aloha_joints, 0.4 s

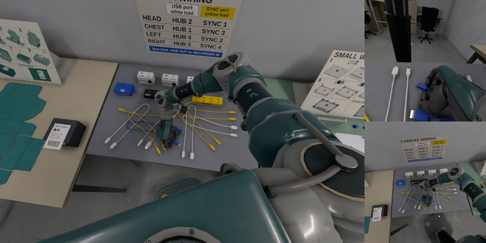R joints 64 18 -120 66 -54 68 90, 339 -57 -3, -35 -30 -89, -65 76 0, 8, tips 18 30 106, 18 63 108, 7 44 71, -10 40 62, -22 41 56. Torso joints 843. Base. Head -18 65. Camera 111 -22 741, 39 -13 -91, -31 -95 0
[1.110, 0.318, -2.092, 1.145, -0.943, 1.186, 1.577, 0.09, 0.018, 0.030, 0.106, 0.018, 0.063, 0.108, 0.007, 0.044, 0.071, -0.010, 0.040, 0.062, -0.022, 0.041, 0.056, 0.843, 0.000, 0.000, 0.000, -0.316, 1.142]

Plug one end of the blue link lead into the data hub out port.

[1.103, 0.317, -2.091, 1.136, -0.941, 1.183, 1.573, 0.05, 0.017, 0.033, 0.107, 0.018, 0.060, 0.108, 0.007, 0.044, 0.074, -0.010, 0.040, 0.066, -0.021, 0.039, 0.059, 0.842, 0.000, 0.000, 0.000, -0.316, 1.142]
